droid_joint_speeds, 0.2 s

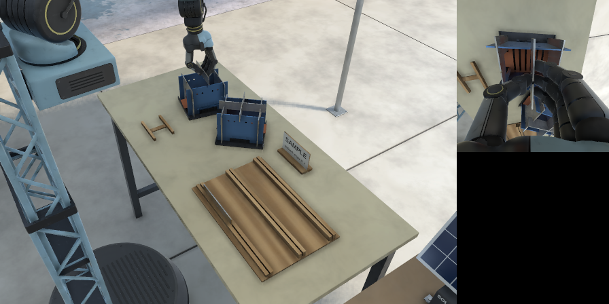R joints -27 62 1 102 -23 13 63, 649 289 1029, 11 -3 -99, 97 -22 11, 0, tips 0 -12 175, 30 8 178, 0 8 178, -30 9 178. Torso joints 896. Camera -106 -1020 1940, 41 61 -67, 83 -56 0

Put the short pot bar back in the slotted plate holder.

[0.03, -0.10, 0.00, 0.10, 0.00, -0.01, -0.02, 1.00, 0.000, 0.000, 0.000, 0.000, 0.000, 0.000, 0.000, 0.000, 0.000, 0.000, 0.000, 0.000, 0.001]
